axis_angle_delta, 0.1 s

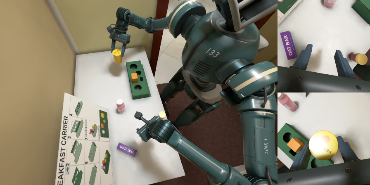R 409 -314 225, 37 31 -87, 66 -75 1, 58. L 420 152 159, 13 -40 -91, -94 -33 1, 51. Base. Camera 511 305 791, -19 -47 -86, -93 36 1

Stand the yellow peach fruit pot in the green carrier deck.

right position: -4.8 -0.9 -2.0; rotation: 0.12 0.43 0.89 1.1; gripper: 4.9
left position: 0.0 0.0 0.0; rotation: 0.56 -0.68 0.47 0.1
base: 0.0 0.0 0.0
